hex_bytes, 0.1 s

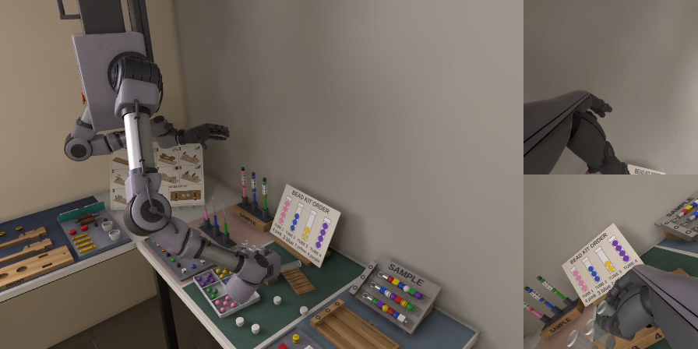R -22 717 990, -25 30 92, 97 5 25, 16, tips 15 30 124, 22 61 125, 5 61 125, -12 43 56, -28 40 51. L -196 456 1387, 75 22 -62, -65 37 -66, 96, tips 15 12 123, 26 -105 124, 5 -106 125, -16 -106 121, -40 -102 103. Base. Camera 1560, -1 41 91, 100 3 0

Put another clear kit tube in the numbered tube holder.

7E57F97F17F783E7DCFDF800800800800800800800800800800800800800800800800800800800800800000800800800800800800800800800800800800800800800800800800
